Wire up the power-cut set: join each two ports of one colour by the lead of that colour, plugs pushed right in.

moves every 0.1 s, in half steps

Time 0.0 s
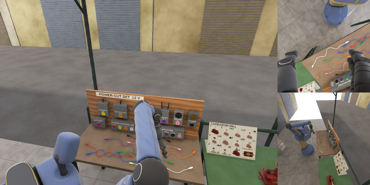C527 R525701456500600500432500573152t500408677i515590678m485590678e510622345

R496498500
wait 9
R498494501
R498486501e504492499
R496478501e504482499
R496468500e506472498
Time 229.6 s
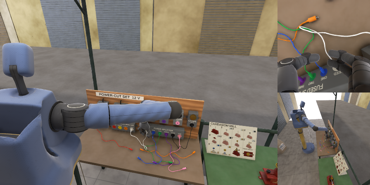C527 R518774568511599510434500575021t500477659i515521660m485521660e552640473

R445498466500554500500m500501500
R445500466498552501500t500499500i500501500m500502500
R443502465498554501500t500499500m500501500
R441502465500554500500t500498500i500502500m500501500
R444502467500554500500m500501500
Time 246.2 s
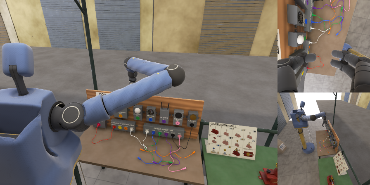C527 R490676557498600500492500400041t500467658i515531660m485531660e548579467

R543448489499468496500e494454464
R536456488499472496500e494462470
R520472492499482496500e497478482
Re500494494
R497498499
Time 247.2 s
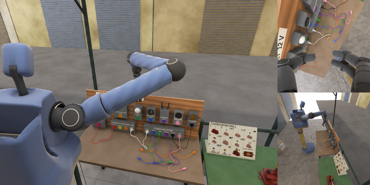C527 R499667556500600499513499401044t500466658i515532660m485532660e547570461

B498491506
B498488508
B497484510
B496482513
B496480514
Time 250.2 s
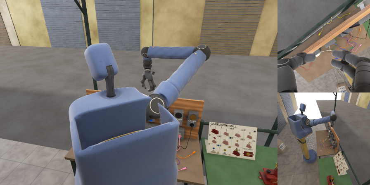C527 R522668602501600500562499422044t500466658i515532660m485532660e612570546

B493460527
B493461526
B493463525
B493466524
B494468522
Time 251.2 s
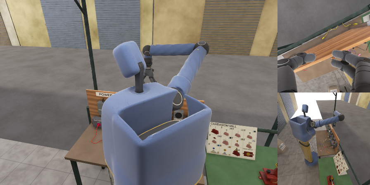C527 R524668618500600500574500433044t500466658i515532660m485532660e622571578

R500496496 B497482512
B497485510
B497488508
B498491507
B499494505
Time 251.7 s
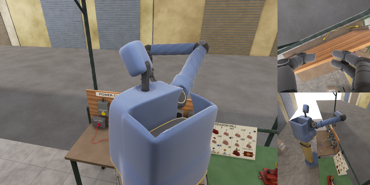C527 R524668622500600500577500436044t500466658i515532660m485532660e624571585

B499496503
hold
hold
hold
hold
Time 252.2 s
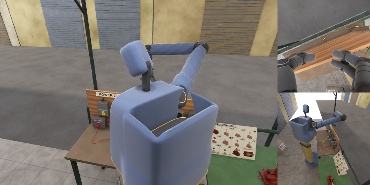C527 R524667622500600500577500436044t500466658i515532660m485532660e624571586

R506504510495496509500
R512510525490490519500
R523522542483486528500
R525534552477480533500
R523556553478474530500e523558504
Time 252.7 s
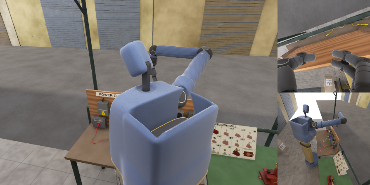C527 R527672631482597487583507444044t500466658i515532660m485532660e634584584

R516578545484472524500e497538514
R507594523493474509500e480522521
R501602502502478495500e469512525
R496604489512482487500e465508527
R497606482517484483500e464510527
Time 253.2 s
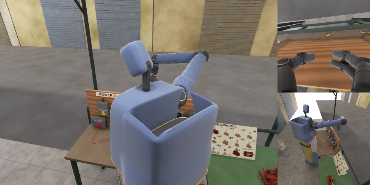C527 R529698637482595476593509464044t500466658i515532660m485532660e628589590

R497606477519484484500e459508527
R496600480519484484500e457510528
R496578484516488487500e468522523
R495554487512490491500e483532517
R498526490e493524509
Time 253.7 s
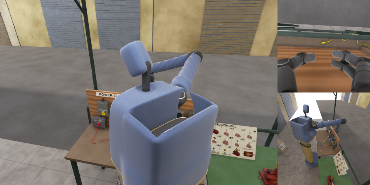C527 R529723634497599488597500477044t500466658i515532660m485532660e619593596

R500504494504498499500e503514503
Re503506501
hold
hold
hold
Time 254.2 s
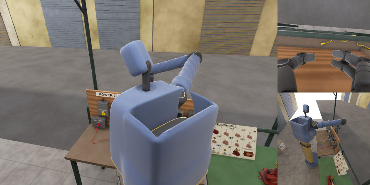C527 R529723633498599490598500478044t500466658i515532660m485532660e619594597

R499498498
hold
R500500496
R496518491e500520504
R494544485502500499500e497540510
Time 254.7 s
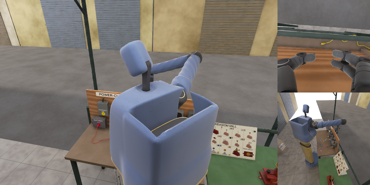C527 R529725633498599490598500478044t500466658i515532660m485532660e619595597

R494572479504500500500
R492592475504500500500
R491602471504502500500
R489600472506502500500
R492588475506502500500e484548515
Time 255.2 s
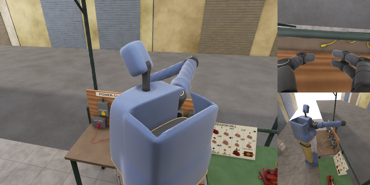C527 R527750627499600493597499477044t500466658i515532660m485532660e614607602

R494574481504504500500e491552510
R496566484503506501500e498560505
R497560486503506501500
R498556490503508501500
R496554491503508501500
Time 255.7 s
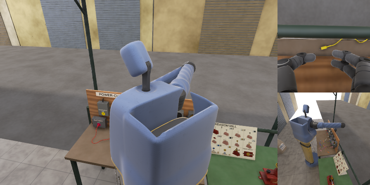C527 R525769624499600495596500472044t500466658i515532660m485532660e611619604

R498552490503508501500
R498542490503508501500
R500524494
hold
hold
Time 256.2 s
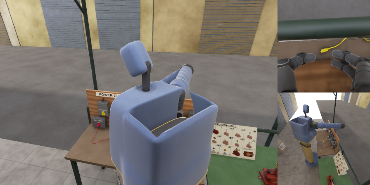C527 R525779623499600496594500467044t500466658i515532660m485532660e608624605

hold
hold
hold
R499506496500512500500
R499516496500526500500e509542494
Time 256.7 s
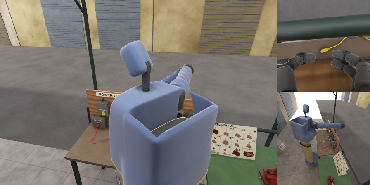C527 R525779623498600497593500464044t500466658i515532660m485532660e608624605

R499526498502534499500e517562489
R502534499502536499500e508556493
R502538499500528500500
R499536498500516500500
R499528496502508499500
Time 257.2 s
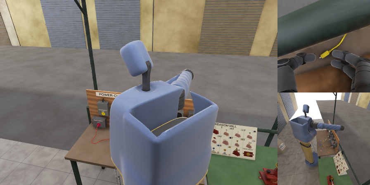C527 R525790623499600497580499440044t500466658i515532660m485532660e609636604

R498522494
R500510494
R500502496501500502500
hold
hold
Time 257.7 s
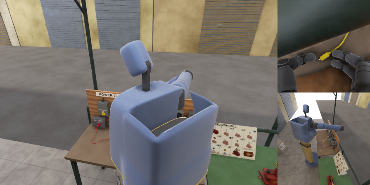C527 R525792623498600497580500440044t500466658i515532660m485532660e608637604

hold
R499498498
R499500498
R499504498
R499506496
R500508496
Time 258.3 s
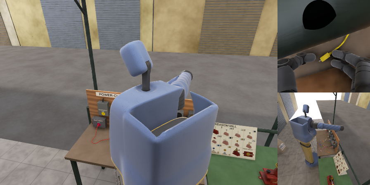C527 R525794623498600497580500440044t500466658i515532660m485532660e608638605

R501508497
R501508497
R499496498i500501501
hold
Ri500502502
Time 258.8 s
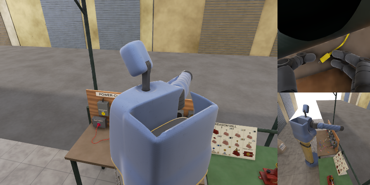C527 R525795623498600497580500440044t500466658i515532659m485532660e607639605

hold
hold
hold
hold
hold
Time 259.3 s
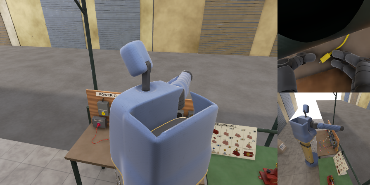C527 R525795623498600497580500440044t500466658i515532660m485532660e607639605

R501496497t500503500i500500501m500498500
Rt500506501i500496501m500495500
Ri500495500m500495500
Rt500504500i500495500m500495500
Rt500503500i500495500m500495500
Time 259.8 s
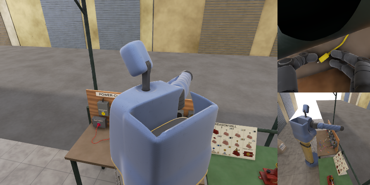C527 R525794623498600497580500440034t500471659i515528660m485527660e608639604

Ri500495500m500495500
Rt500502500i500495500m500495500
Rt500503500i500495500m500495500
Rt500504500i500495500m500495500
R499498496t500504500i500495500m500495500
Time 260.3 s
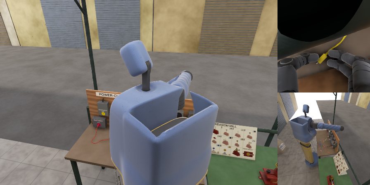C527 R525794623498600497580500440024t500475659i515522660m485521660e608639604

Rt500504499i500495500m500495500
R499498498t500504499i500495500m500495500
R501498497t500504500i500495500m500495500
Rt500504500i500495500m500495500
Rt500504500i500496500m500495500
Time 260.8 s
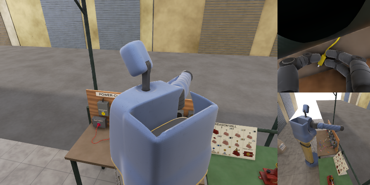C527 R525795623498600497580500440010t500481659i515514660m485513660e608639604

R499498498t500499500i500495501m500495500
Ri500495500m500499500
Ri500495500
Ri500495500m500501500
Ri500495500
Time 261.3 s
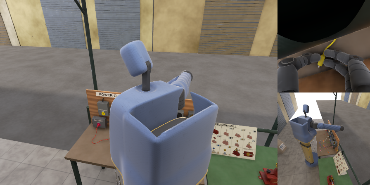C527 R525795623498600497580500440008t500480659i515509660m485510660e608639604

Ri500495500
Ri500494500
Rt500506498i500498498m500497498
Rt500509496i500496497m500494497
Rt500511495i500494496m500492496
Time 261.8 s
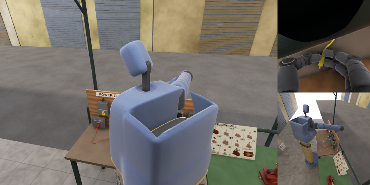C527 R525795623498600498580500440004t500482658i515507660m485510660e608639604

Rt500507497i500495497m500494497
Rt500507497
Rt500508496i500494496m500493497
Rt500509495i500493496m500492496
Rt500508497i500494497m500493497
Rt500507497i500495497m500494497
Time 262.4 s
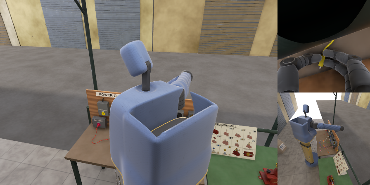C527 R525795623498600497580500440003t500483658i515507660m485510660e608639604

Rt500506497
Rt500501499i500502499m500501499
R499496498t500491500i500511499m500511499
Rt500484501i500524501m500518500
Rt500484501i500523500m500518500
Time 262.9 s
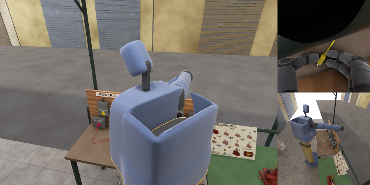C527 R525795623498600497580500440027t500472659i515521660m485522660e608639604

Ri500520500m500514500
Rt500496500i500513499
Rt500499500i500509500
hold
Ri500502501
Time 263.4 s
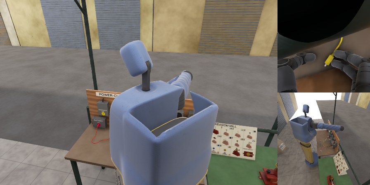C527 R525795623498600497580500440047t500465659i515538659m485533660e608639604

R500496496i500500501
R500494496i500499501
Ri500498501
R499492498i500497501
R499490498i500497501
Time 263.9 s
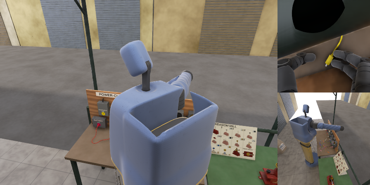C527 R525794623498600497580500440046t500465659i515536660m485533660e608638604

R499486498i500497500
R499486496
R499486496
R499488496
R499490498
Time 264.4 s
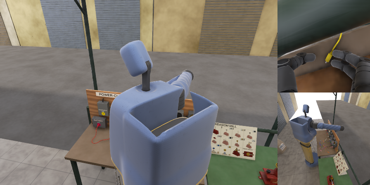C527 R525791623498600497580500440045t500465659i515533660m485533660e609637604

hold
hold
hold
hold
R501496493500488500500
R502498488500474500500
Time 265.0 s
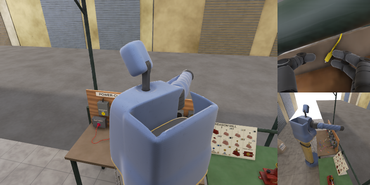C527 R525791623498600497582500442045t500465659i515533660m485533660e609637604

R505502485500460500500
R507504484500452500500
R505502485500458500500e489496504
R502500488500470500500
R499498492500484500500
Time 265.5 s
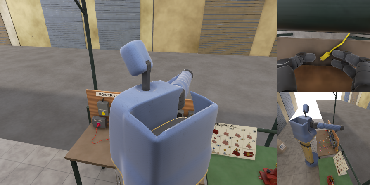C527 R527792619499600497597500476045t500465659i515533660m485533660e608636605

R502498495500494500500
R501496497
hold
R499498496
R499500496
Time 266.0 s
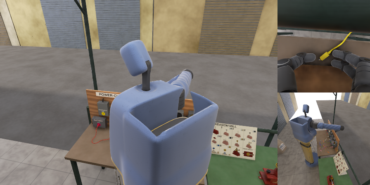C527 R527792619499600497597500478045t500465659i515533660m485533660e608636604

R499502498
R499504498
R499506498
R501506497
R501506497
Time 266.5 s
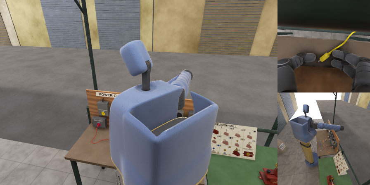C527 R527795619499600497597500478045t500465659i515533660m485533660e608637605

R499506498
R499508498
R499508498
R501496497t500501499i500497500m500497500
R501494497t500503499i500495500m500496500
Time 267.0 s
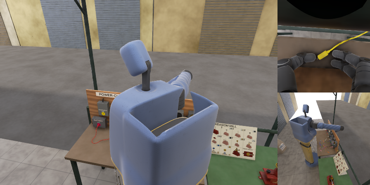C527 R527795619499600497597500477043t500466658i515532660m485531660e607637605

Rt500505498i500494499m500495499
Rt500505499i500497499m500497499
hold
hold
Rt500495501i500505501m500505501
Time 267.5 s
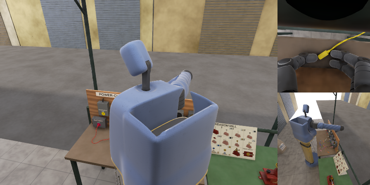C527 R527795619499600497597500478034t500471657i515528659m485528659e607637605

hold
Rt500496501m500504501
hold
R499498496t500507501i500496501m500496501
R493496494
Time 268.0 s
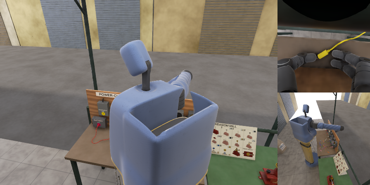C527 R527795619499600497597500477039t500470659i515531660m485531660e607637605

R491494493t500506500i500495500m500495500
R493496494t500503500i500495500m500495500
Ri500495500m500495500
R499498496i500495500m500495500
Rt500497500i500501500m500495500
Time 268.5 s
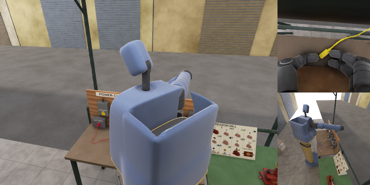C527 R525795618499600497597500478027t500474659i515524660m485523660e606638605

Ri500502500m500495500
Rm500495500
R499498498m500495500
Rm500495500
Rm500495500
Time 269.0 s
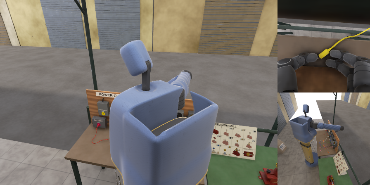C527 R525795619499600497597500477028t500471659i515526660m485517660e606638605

Rm500495500
Rm500495500
Rm500495500
R501498497m500495500
Rt500505499i500498499m500499499
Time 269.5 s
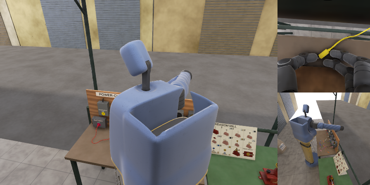C527 R525795619499600497597500478025t500471659i515526660m485510660e606638605

Rt500508498i500495499m500497498
Rt500511496i500492498m500495497
Rt500509496i500492497m500494497
Rt500507498i500493498m500495498
hold
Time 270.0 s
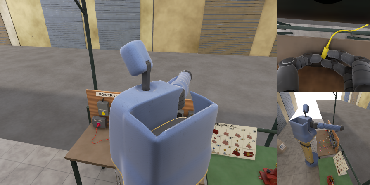C527 R525795619499600497597500477007t500482655i515519658m485504657e606638605

Rt500502501i500497500m500498500
Ri500498501m500499501
Rt500500501m500499502
Rt500501500i500498500m500499501
R499496498t500502500i500497500m500498500
